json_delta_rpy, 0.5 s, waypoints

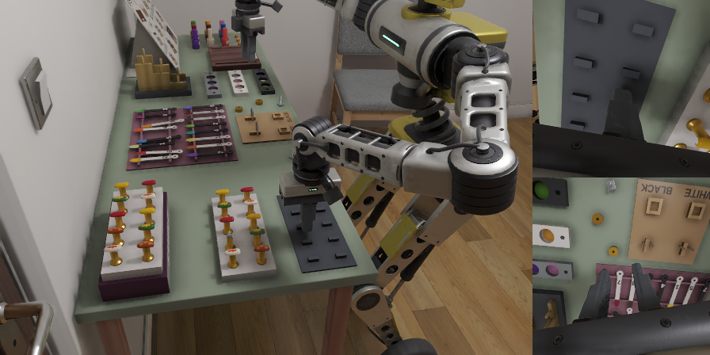R 360 -350 182, 0 0 -100, -26 97 0, 27. L 369 233 32, 0 0 -100, 100 -7 0, 0. Base. Camera 627 886 636, -21 -79 -57, -97 25 1

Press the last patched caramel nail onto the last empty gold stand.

{"right": {"position": {"x": -0.1, "y": -0.1, "z": -0.1}}, "left": {"position": {"x": -0.8, "y": -13.3, "z": -6.0}, "grip": 0.01}, "base": {"forward": -0.1, "left": 0.0, "turn_left": 0.0}}
